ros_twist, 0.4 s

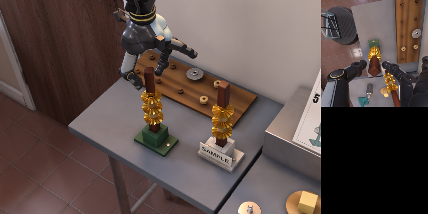R 534 -234 1118, 0 1 -100, 99 -11 -1, 42, tips 0 -34 176, 30 124 157, 0 32 178, -30 124 157. Camera -74 -903 1952, 48 50 -73, 68 -73 -6

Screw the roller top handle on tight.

twist: {linear: {x: -0.001, y: 0.001, z: -0.001}, angular: {x: 0.00, y: -0.03, z: 1.69}}
gripper: {position: 0.043}
thumb: {thumb_x: 0.000, thumb_y: 0.000, thumb_z: 0.000}
index: {index_x: 0.000, index_y: 0.000, index_z: 0.000}
middle: {middle_x: 0.000, middle_y: 0.000, middle_z: 0.000}
ring: {ring_x: 0.000, ring_y: 0.000, ring_z: 0.000}
